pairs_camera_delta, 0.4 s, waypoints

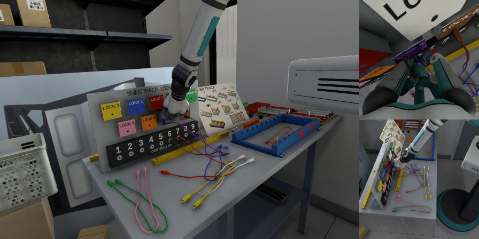R -35 2 843, -20 64 75, 62 67 -41, 24, tips 0 16 122, 11 -1 146, -14 -20 76, 12 -15 98, -12 0 146. Base. Camera 386, -7 -96 -27

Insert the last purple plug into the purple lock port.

position x=-3 y=-1 z=+4 grip=+7 thumb thumb_x=+0 thumb_y=+12 thumb_z=-21 index index_x=-16 index_y=+2 index_z=-10 middle middle_x=+2 middle_y=+3 middle_z=+17 ring ring_x=+1 ring_y=-2 ring_z=-5 little little_x=+16 little_y=+1 little_z=-10 | base forward=+0 left=+0 turn_left=+0.0
